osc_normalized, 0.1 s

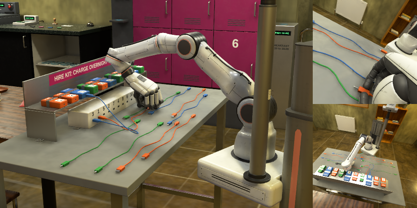R 647 1 817, 7 -17 -98, -92 -38 0, 0, tips 25 50 154, 26 81 156, 9 62 105, -14 57 94, -30 56 84. Base. Camera -793 1290 1401, 71 -65 -28, -68 -73 0

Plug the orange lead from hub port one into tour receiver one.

[0.000, 0.000, 0.000, 0.000, 0.000, 0.000, 1.00, 0.006, 0.037, -0.025, 0.010, -0.034, -0.028, 0.000, -0.003, -0.006, 0.000, 0.000, 0.000, 0.000, 0.000, 0.000, 0.000, 0.000, 0.000]
